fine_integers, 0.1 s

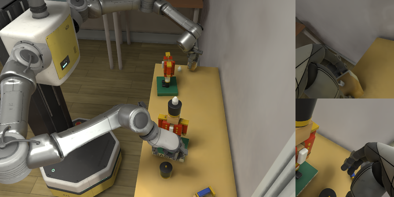R 647 -341 152, -2 9 -100, 100 3 -2, 67, tips 12 9 135, 26 92 136, 7 92 136, -11 44 71. L 690 353 49, 0 0 -100, -30 -96 0, 38, tips 14 -24 134, 26 -78 136, 6 -78 135, -11 -46 60. Base. Camera 689 -835 899, -16 70 -70, 98 21 -1
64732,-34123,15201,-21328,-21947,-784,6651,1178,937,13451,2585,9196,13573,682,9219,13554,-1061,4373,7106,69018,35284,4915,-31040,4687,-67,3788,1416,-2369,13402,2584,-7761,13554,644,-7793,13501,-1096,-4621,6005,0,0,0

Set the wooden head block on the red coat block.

64720,-34331,10906,-21884,-22218,-208,6657,1159,945,13450,2583,9211,13574,679,9233,13557,-1062,4383,7098,69014,35305,4934,-31051,4688,-63,2331,1416,-4370,12901,2469,-6687,13344,643,-6793,13201,-1093,-4608,6034,-3,1,2
